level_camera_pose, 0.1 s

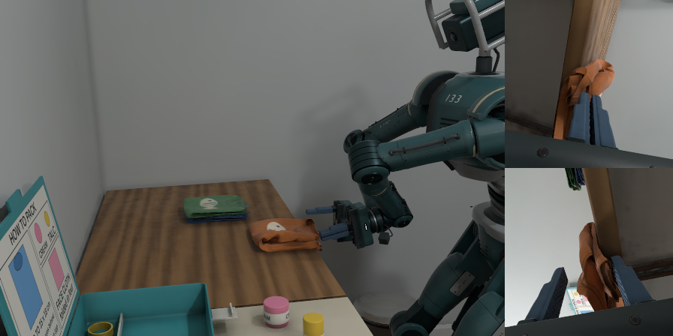R 146 561 1567, -99 -2 -15, -2 100 -2, 55. L 173 555 1452, -97 21 -15, -20 -98 -3, 2. Base. Camera 579, -1 24 97, 100 3 0
R537640642401498485498600498055 L543639613403521485480402497002 B500500500

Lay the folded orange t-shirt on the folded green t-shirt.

R536639642401497485497600498051 L543639613403521485480402497000
